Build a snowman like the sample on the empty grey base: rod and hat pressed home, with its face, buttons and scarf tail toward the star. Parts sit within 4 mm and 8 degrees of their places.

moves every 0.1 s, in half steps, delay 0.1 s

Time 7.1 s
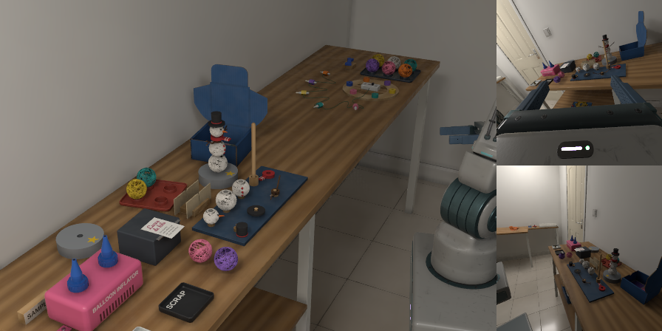C527 R623674619401507509511525596110e652596574

hold
B504500497
B515500489
B530499477
B544499466
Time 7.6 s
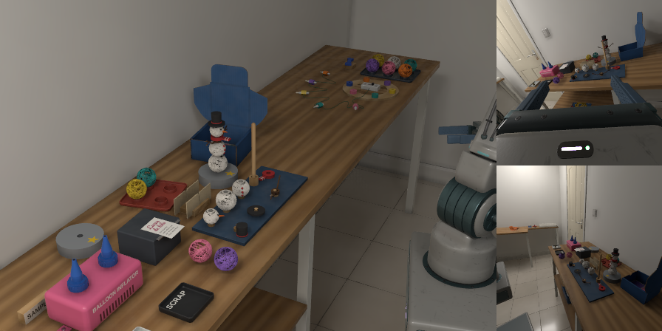C527 R621674620401507511513525596110e650596575

B554498460
B559498456
B561497454
B558498457
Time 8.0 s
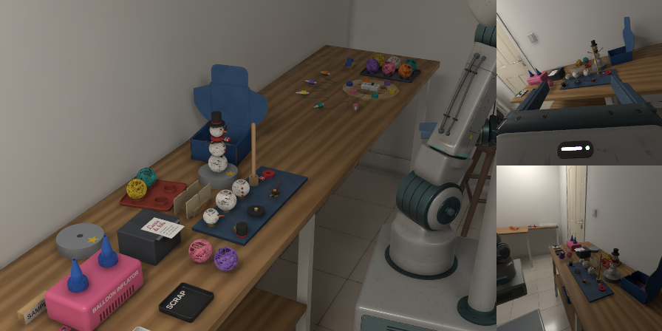C527 R608674628403507523524525594110e633596579

B551498463
R503500500 B540499472
B527499481
R503500499 B512500492
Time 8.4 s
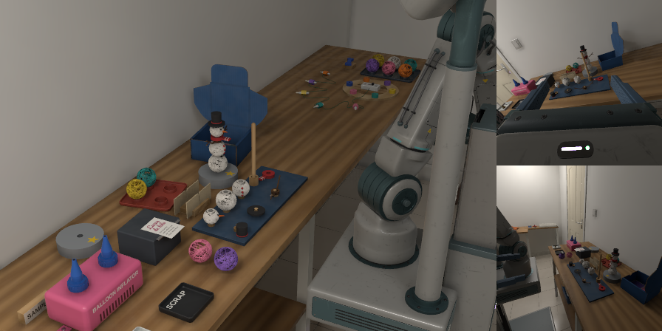C527 R597674637406508533534525591110e615596585

hold
hold
hold
hold
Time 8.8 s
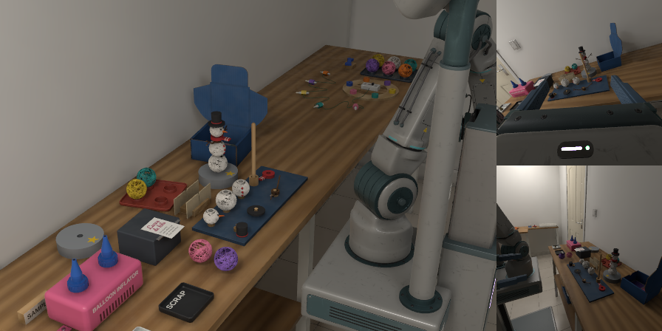C527 R596674637406507534534525591110e613596586

hold
hold
R500498500
R500488500e500488500
R500472500e500472500
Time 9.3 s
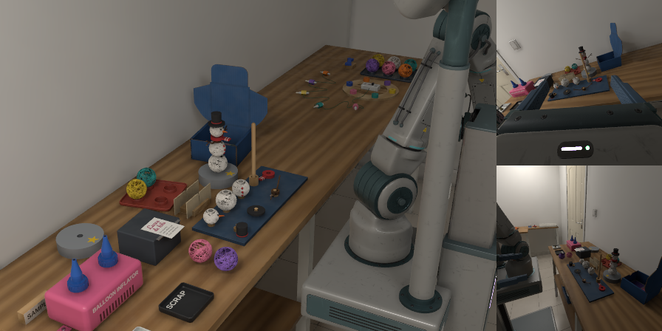C527 R596674637406507534534525591110e613596586

R500458500e500460500
R500450500e494454498
R500450500e494454498
R500452500e497456498
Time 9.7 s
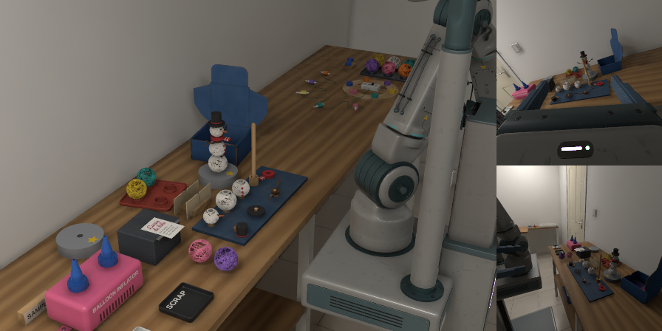C527 R596664637406507534535525591110e612589586

R500456500e500458500
R500460500e502458501
R500460500e502458501
R500458500e500458500
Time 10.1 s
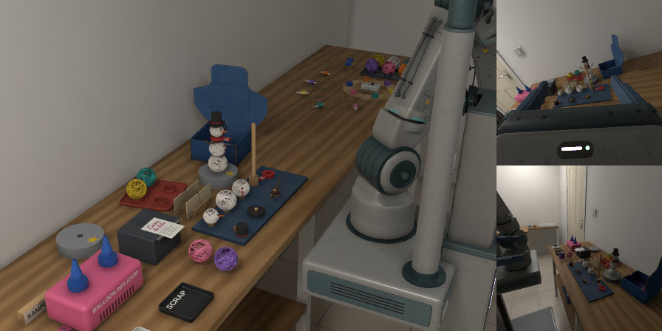C527 R596655637406507534535525591110e612579586

R500458500e500458500
R500458500e500458500
R500464500e506460502
R500476500e511468505
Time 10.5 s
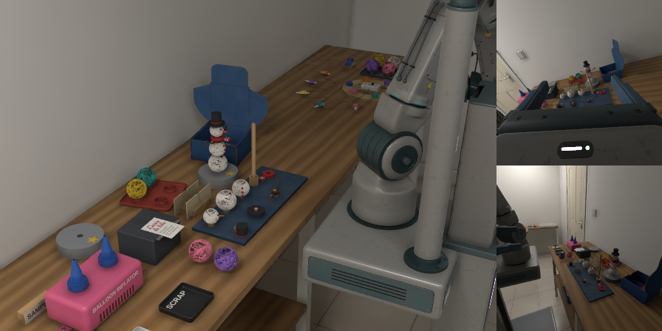C527 R596646637406507534535525591110e612570586

hold
hold
hold
hold
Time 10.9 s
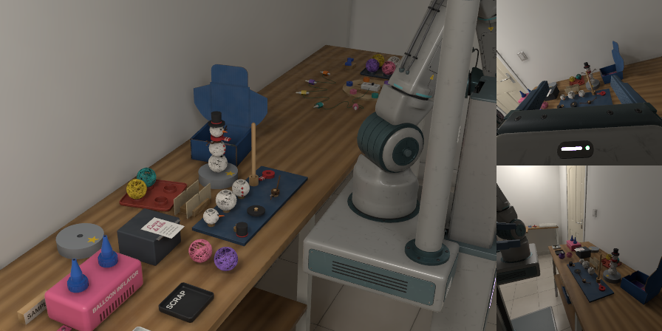C527 R596644637406507534534525591110e613567587

hold
R499500502
R498502503
R492510512501500498500
R488518523502502494500
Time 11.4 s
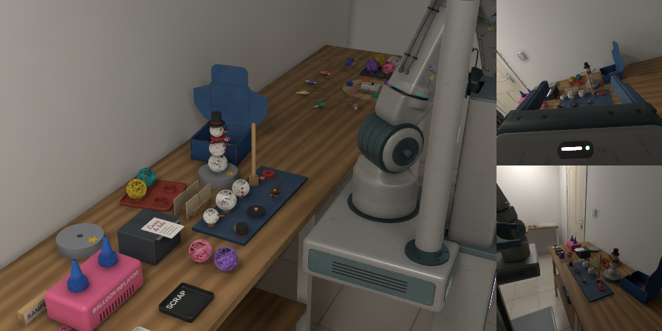C527 R596644638406507534534525591110e613567587

R481528533501502491500e510506507
R474536540502502489500e518510509
R468542549502504489500e519512515
R460548558501504487500e519514519
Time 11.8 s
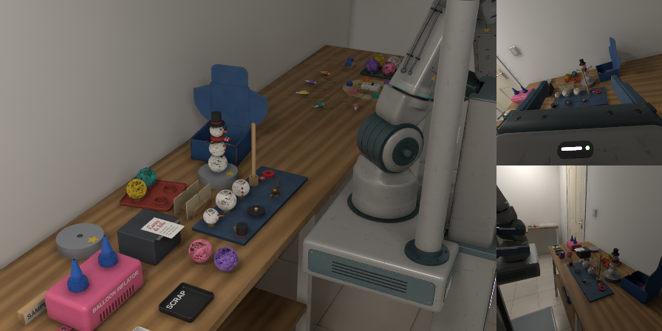C527 R592650644407512535536522591110e616568589

R453552562503504485500e522516521
R446554565502506482500e523518524
R439556565501506479500e523520524
R430556564501506479500e523522527
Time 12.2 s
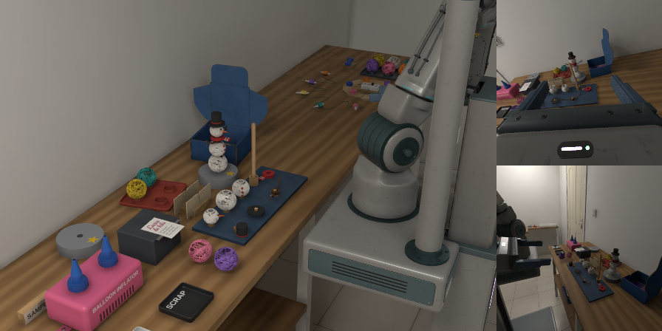C527 R582661657410521537541516590110e621572594

R425554561501506479500e524524530
R420550553500506478500e524526530
R417544544498506477500e523526527
R414538533495504478500e522528529
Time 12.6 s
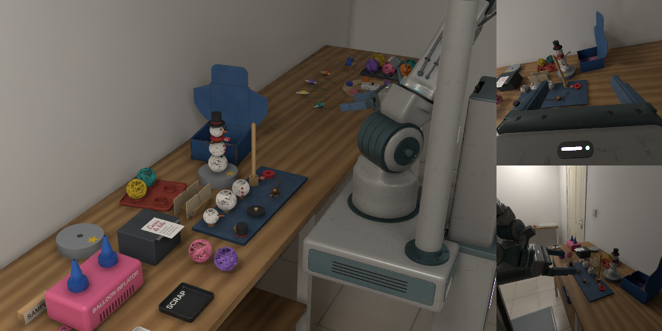C527 R567672670415534541546509588110e626577600

R417532522494502477500e522530529
R419526512492500476500e522530529
R423518498492498476500e520530527
R429512485492498476500e520532525
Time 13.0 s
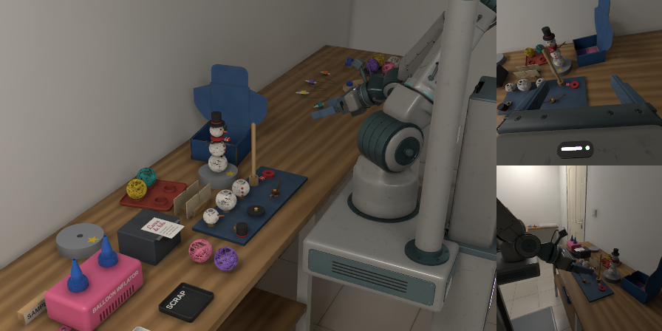C527 R549679675423549540548505587110e631584607

R437506476494496477500e518532524
R445500467492494478500e516530523
R454496461491492477500e516530523
R465492463492492478500e516530520
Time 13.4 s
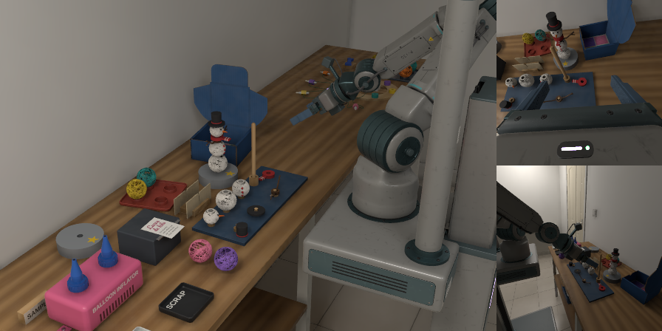C527 R535681670431564534545503589110e635590612

R472492455491490480500e514528519
R479490455492490483500e514526516
R486488460495490485500e512522515
R492488464497490486500e510520511
